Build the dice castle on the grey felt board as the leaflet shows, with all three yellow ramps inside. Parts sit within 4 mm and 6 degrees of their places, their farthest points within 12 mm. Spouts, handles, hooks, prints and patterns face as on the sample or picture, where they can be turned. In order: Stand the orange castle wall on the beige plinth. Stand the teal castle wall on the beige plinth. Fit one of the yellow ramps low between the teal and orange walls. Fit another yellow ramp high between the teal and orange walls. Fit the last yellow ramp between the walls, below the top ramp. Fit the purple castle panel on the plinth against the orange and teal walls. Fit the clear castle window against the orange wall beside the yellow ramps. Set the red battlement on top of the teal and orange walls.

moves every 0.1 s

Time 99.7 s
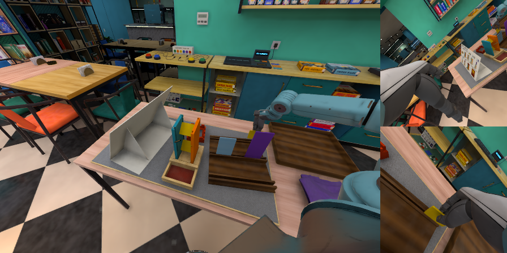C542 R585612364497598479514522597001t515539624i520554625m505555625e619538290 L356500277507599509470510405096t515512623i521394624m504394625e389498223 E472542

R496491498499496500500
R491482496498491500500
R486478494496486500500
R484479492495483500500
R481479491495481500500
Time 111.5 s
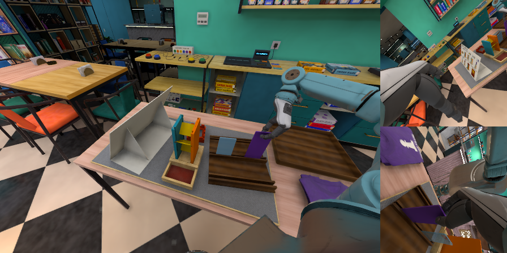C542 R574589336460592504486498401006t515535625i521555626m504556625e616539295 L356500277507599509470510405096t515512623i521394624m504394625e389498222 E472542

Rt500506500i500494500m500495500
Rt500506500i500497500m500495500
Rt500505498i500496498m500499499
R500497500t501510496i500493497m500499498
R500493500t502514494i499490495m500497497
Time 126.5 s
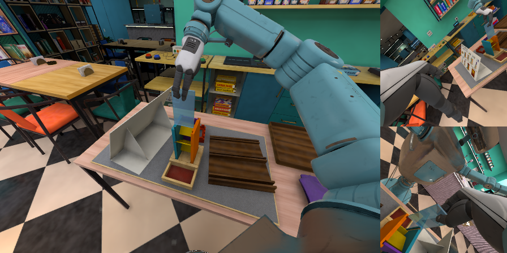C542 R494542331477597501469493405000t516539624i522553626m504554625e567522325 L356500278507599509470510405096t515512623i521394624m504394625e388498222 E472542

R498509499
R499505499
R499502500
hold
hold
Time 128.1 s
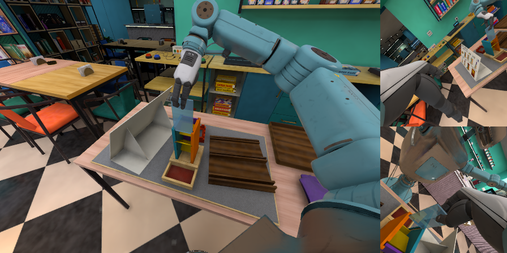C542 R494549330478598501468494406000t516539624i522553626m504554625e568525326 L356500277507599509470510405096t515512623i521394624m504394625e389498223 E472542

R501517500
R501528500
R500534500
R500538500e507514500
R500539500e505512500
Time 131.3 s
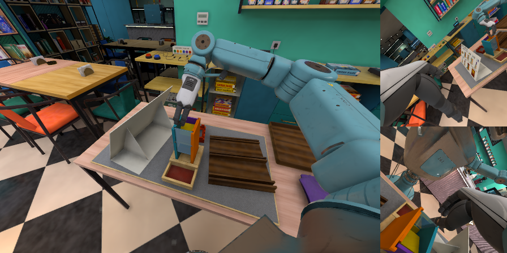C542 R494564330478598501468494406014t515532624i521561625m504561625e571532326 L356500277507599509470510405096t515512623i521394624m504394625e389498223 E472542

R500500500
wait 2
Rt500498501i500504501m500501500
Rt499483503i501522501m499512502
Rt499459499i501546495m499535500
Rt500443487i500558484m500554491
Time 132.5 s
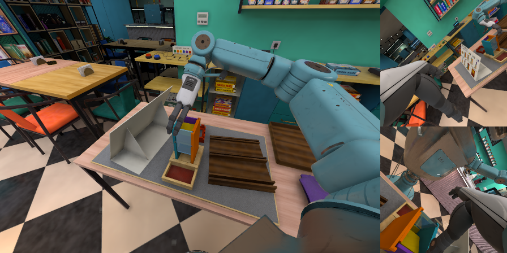C542 R494565330478598501468494406096t515464607i521629607m504629609e571532326 L356500277507599509470510405096t515512623i521394624m504394625e389498223 E472542

R500502503500502500500t501507506i500494505m500494505
R499504510500506499500t500512510i500489510m500488510
R497506516500511498500t500512509m500487510
R495506519500515498500t500508506i500495504m500494504
R494506521500518497500i500497502
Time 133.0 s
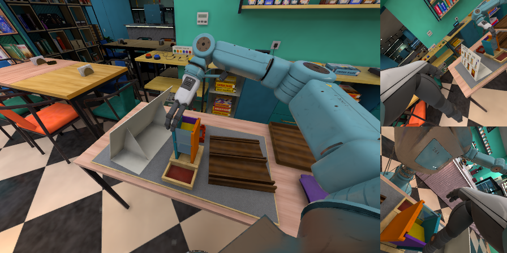C542 R493567337481598504452494413096t515477617i521619616m504618619e571532326 L356500277507599509470510405096t515512623i521394624m504394625e389498222 E472542

R494506524500519497500t500496497i500497501m500499500
R495508526499519498500t500493495i500497502m500498502
R496510527499519498500t500499499e499499500
R498513528499519497500t500503502m500499501
R500516529499519497500
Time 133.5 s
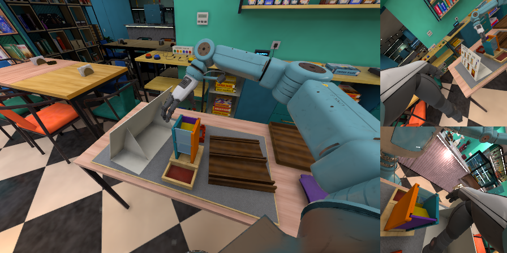C542 R491572351489599507425496434096t515476616i521616618m504616620e570532326 L356500277507599509470510405096t515512623i521394624m504394625e389498223 E472542

R503520529499519498500t500503502i500499501
R505523529499519498500t500504501i500496502m500498500
R508526528498519498500t500499500i500499500m501500500
R510529527498519498500t500500499
R513532526498519498500t500499500i500502499m500501500e505509499
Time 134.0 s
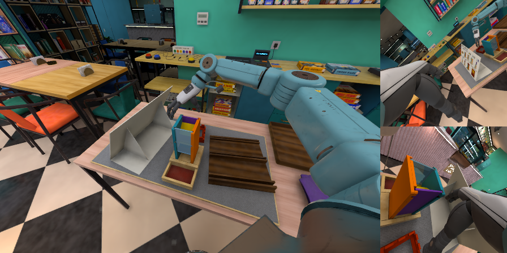C542 R495586365495600506407498463096t515478617i521614619m504616620e570537327 L356500277507599509470510405096t515512623i521394624m504394625e389498222 E472542

R515534524498519498500e505509499
R517536522498519498500t501500500
R518537520498519499500t500501500
R517536518498519499500t499500500
R517535515498519499500t499500500
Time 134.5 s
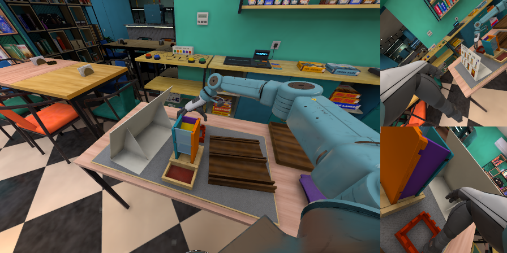C542 R504604376499600502400500497096t515479618i521615619m504616620e573544326 L356500278507599509470510405096t515512623i521394624m504394625e388498222 E472542

R516532512498517499500
R513528508498514499500
R510522506499510500500e503505499
R506517504500506500500
R504511502500503500500
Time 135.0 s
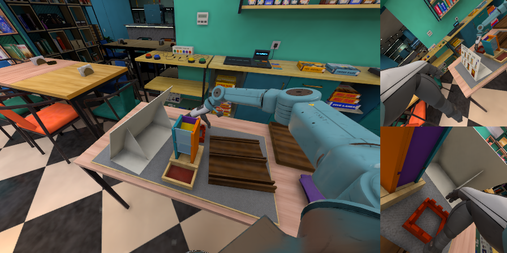C542 R509616379500600500401500517096t515479618i521615619m504616620e575548324 L356500277507599509470510405096t515512623i521394624m504394625e389498222 E472542

R501506500
hold
hold
hold
R500510500
R500520500t500502501i500497502m500497502
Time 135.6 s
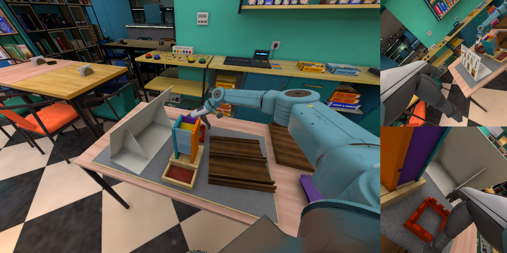C542 R509619380500600500401500517096t515479618i521615619m504616620e575550324 L356500278507599509470510405096t515512623i521394624m504394625e389498222 E472542

R500524500t500504502i500495503m500495503
R500521500501500501500i500495503m500495503
R500517500i500495503m500495503
R500513500t501501501i500495503m500495503
Rt501502502i500495503m500495502
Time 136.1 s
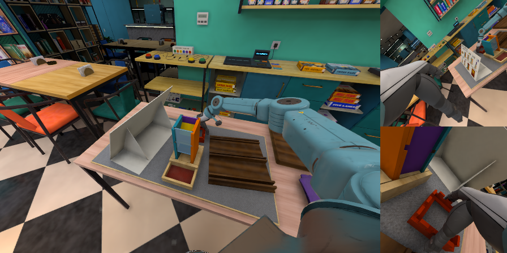C542 R509628380499600501401499517096t515483620i521609623m504609624e572556324 L356500278507599509470510405096t515512623i521394624m504394625e389498222 E472542

Rt500503502i500499500m500494501
R501502499t500500499m500494500
Rm500495500
Rm500495500
Rm500495500
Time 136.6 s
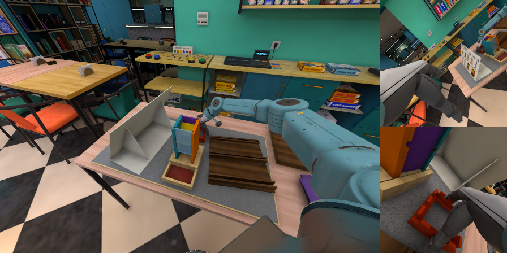C542 R509629379500600501401499517096t515482619i521609622m504601625e572556324 L356500278507599509470510405096t515512623i521394624m504394625e389498222 E472542

Rt500498499m500495500
Rt500503501i500497501m500499500
Rt500510503i500493502m500498500
R500499500t500516505i500490503m500497501
R500495500m500495500
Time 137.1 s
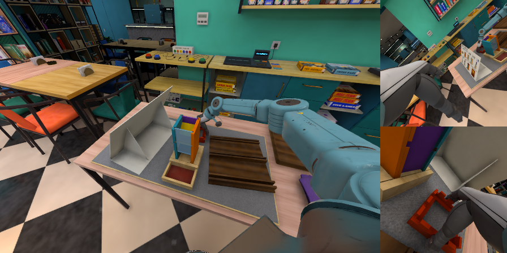C542 R509629379500600501401499517096t515487621i521605624m504600625e572556324 L356500278507599509470510405096t515512623i521394624m504394625e389498222 E472542

R500490500i500492502m500492500
R500485501t500508502
R500485500
R500489500t499507502
R500495500
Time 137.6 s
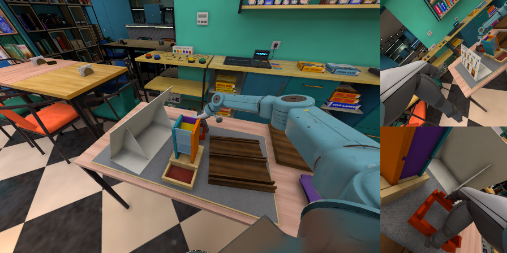C542 R509623379500600501401499517096t516488622i521605623m504600625e574553324 L356500278507599509470510405096t515512623i521394624m504394625e389498222 E472542

hold
hold
R500486500
R500471501e506482501
R501455501500501500500e509474502
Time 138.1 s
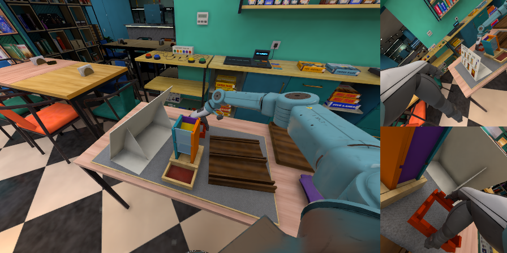C543 R509617380500600501401499517096t516487622i521605623m504600625e576550324 L356500278507599509470510405096t515512623i521394624m504394625e388498222 E472542

R501447500
R501442498499502500500t498507501
R500441496
R498441491500502499500e510474496
R496443487500502500500e509472495
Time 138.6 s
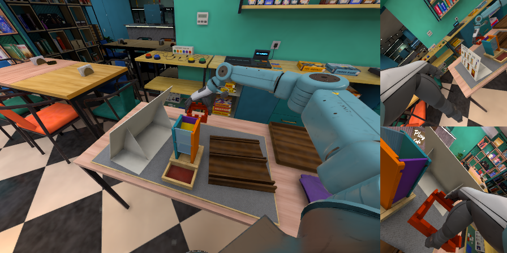C542 R509588378500600500402500520096t515489622i521605623m504600625e581536323 L356500277507599509470510405096t515512623i521394624m504394625e389497223 E472542

R494446480500503500500t498505501i500491503m501490501
R492450473499503500500
R488459464499503500500
R485468457499503500500
R482483450500503500500
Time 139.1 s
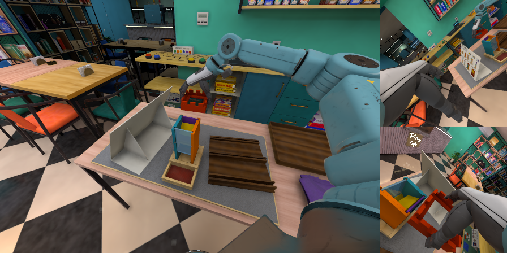C543 R504565362500600500403500525096t515488622i522606623m505600626e587526319 L356500278507599509470510405096t515512623i521394624m504394625e388499222 E472542

R481495448500503500500
R483506454499502500500e504494495
R486512463499502500500
R491513476t498505501i499489503
R495511486499501500500
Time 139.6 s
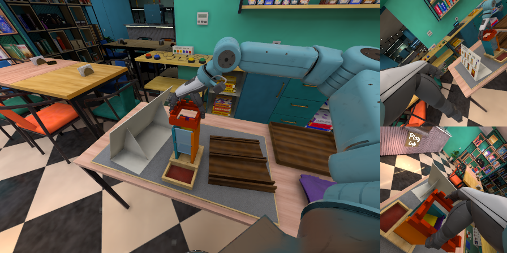C542 R497567341500600500404500529096t515488622i522606623m505600626e589523318 L356500277507599509470510405096t515512623i521394624m504394625e389498222 E472542

R498508495
hold
R500501500
hold
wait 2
R500501500501501500500
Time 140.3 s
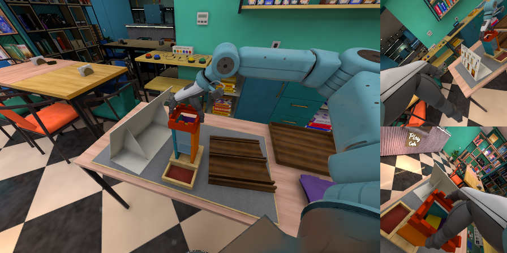C542 R496569340500600499405501530096t515488622i521606624m505600626e589524318 L356500278507599509470510405096t515512623i521394624m504394625e389498222 E472542

R500502500
R500504499501501501500t499505501m499491500
R500507499
R500508500501500500500
R500507500
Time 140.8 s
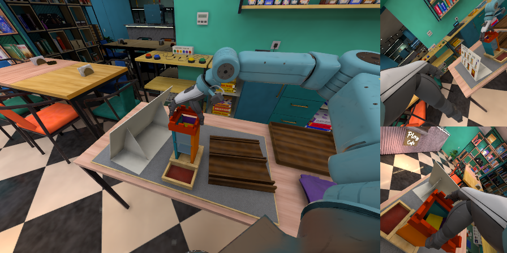C542 R496572340500600501405499531096t515488622i521606623m504600626e590525318 L356500278507599509470510405096t515512623i521394624m504394625e389498222 E472542

R500506500
R500506500
R500504500
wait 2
Rt500504501i500492503m500493501
Rt500501500i500497501m500498500
Rt500499500i500499500m500501500
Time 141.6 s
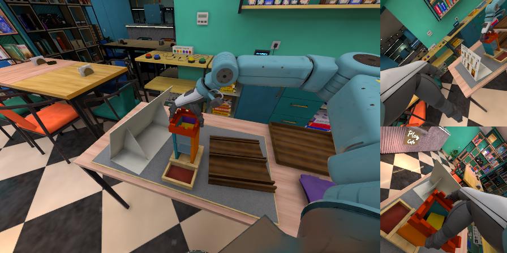C542 R496574340500600501405500531096t516487621i521608623m504600626e590526318 L356500278507599509470510405096t515512623i521394624m504394625e389498222 E472542

Rt499499500i500500499m500501500
Rt500499499i500501499m500502500
Rt500498498i500502499m500502500
Rt500495497i500506496m500507498
Rt500491496i500508495m500514494
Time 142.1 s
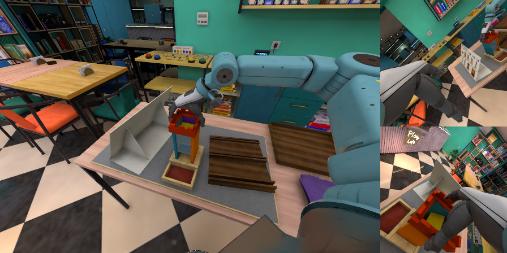C542 R496574340500600501405500531096t515483619i521610621m504604625e590526318 L356500278507599509470510405096t515512623i521394624m504394625e389498222 E472542

Rt497494498i500506497
Rt500497499
Rm500503498
hold
hold
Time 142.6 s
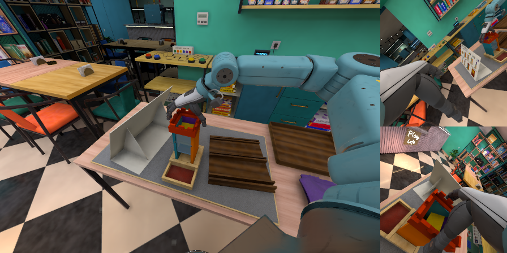C542 R496574340500600502405500531096t515478617i521616618m504617619e590526318 L356500278507599509470510405096t515512623i521394624m504394625e389498222 E472542

R500489500
R500476500
R500463500
R500455500e497482497
R500454500e495479497
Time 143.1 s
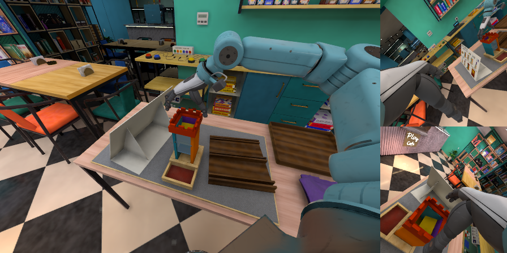C542 R496561340500600502405499531096t515478617i521616618m504617619e589521317 L356500277507599509470510405096t515512623i521394624m504394625e389498223 E472542

R500458500e495484498
R500467500e495488499
R500477500
R500487500
hold
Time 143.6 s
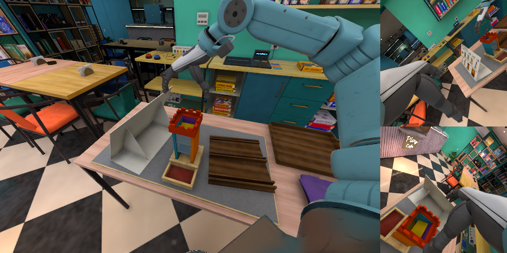C542 R496546340500600501405499531096t515478617i521616618m504617619e587515317 L356500278507599509470510405096t515512623i521394624m504394625e388498222 E472542

hold
hold
hold
hold
hold
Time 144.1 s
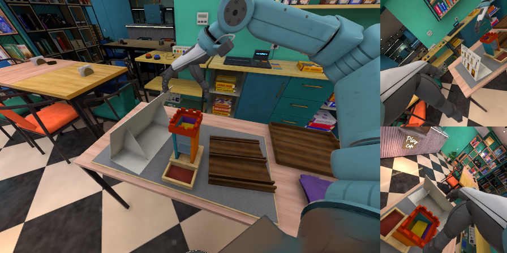C542 R496545340500600502405499531096t515478617i521616618m504617619e587515317 L356500278507599509470510405096t515512623i521394624m504394625e388498222 E472542

hold
hold
hold
hold
hold
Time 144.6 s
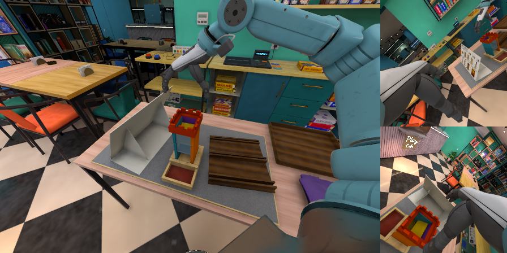C542 R496545340500600502405500531096t515478617i521616618m504617619e587515316 L356500278507599509470510405096t515512623i521394624m504394625e388498222 E472542

done
